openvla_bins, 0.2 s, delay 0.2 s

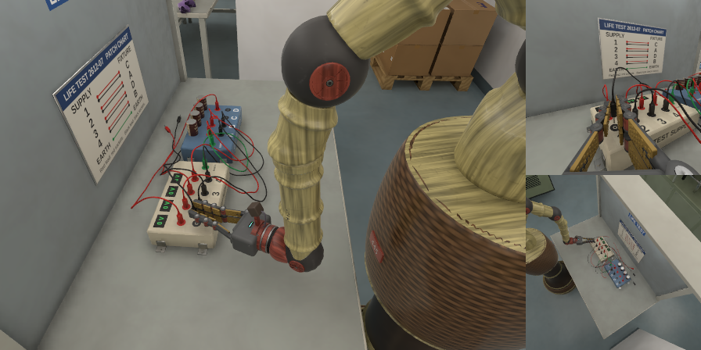R -157 90 806, -88 -26 39, 47 -60 65, 11. Base. Camera 730, 0 -73 -68

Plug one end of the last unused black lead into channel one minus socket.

128 131 131 128 128 128 0 128 128 128
